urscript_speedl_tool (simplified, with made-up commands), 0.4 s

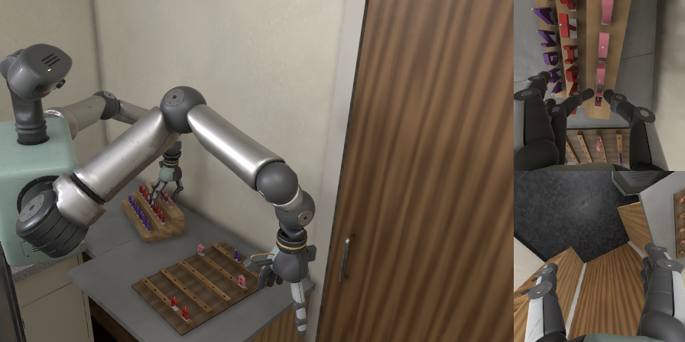R 97 709 782, 0 100 0, -40 0 92, 126, tips 0 -75 145, 23 74 147, 0 74 147, -23 74 147. L -307 1015 1713, -6 100 -5, 86 8 51, 13, tips 0 15 145, 23 -77 145, 0 -16 146, -23 -78 145. Base. Camera 2006, 2 45 89, 100 -5 0

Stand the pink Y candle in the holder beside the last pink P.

right: speedl(in_tool([0.000, 0.000, 0.000, 0.00, 0.00, 0.00]), a=5)
right: rq_move(0)
right: set_thumb([0.000, 0.000, 0.000])
right: set_index([0.000, 0.000, 0.000])
right: set_middle([0.000, 0.000, 0.000])
right: set_ring([0.000, 0.000, 0.000])
left: speedl(in_tool([0.000, 0.000, -0.024, 0.00, 0.00, 0.00]), a=5)
left: rq_move(220)
left: set_thumb([0.000, 0.002, 0.000])
left: set_index([0.000, -0.046, -0.026])
left: set_middle([0.000, 0.000, 0.000])
left: set_ring([0.000, -0.052, -0.031])
set_base([0.000, 0.000, 0.000])
